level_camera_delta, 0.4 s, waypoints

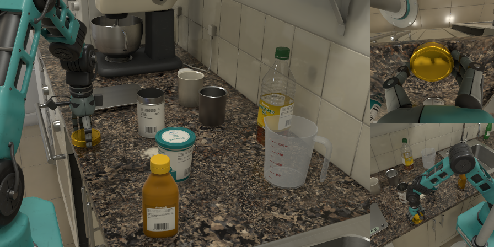R -267 588 1082, 0 100 0, -37 0 93, 79, tips 0 -48 122, 19 41 123, 0 46 123, -19 42 123. Camera 611, 1 45 89, 100 -2 0

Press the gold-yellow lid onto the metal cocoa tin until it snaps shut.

R522445508500500500485t500538494i500479498m500478499r500478498
